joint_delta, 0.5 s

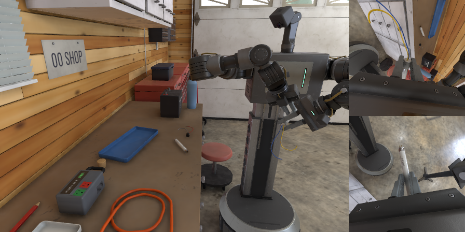R joints 96 35 -77 113 -68 30 24, 432 -76 206, -25 57 -78, 46 78 42, 15. L joints 99 -10 -96 40 -65 57 -55, 559 -146 198, -39 -66 -64, -33 -55 77, 18. Torso joints 750. Camera 1323 -445 492, -93 -12 -34, -13 99 0

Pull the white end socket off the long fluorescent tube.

R500500500499500501499494 L508481462466521541505482
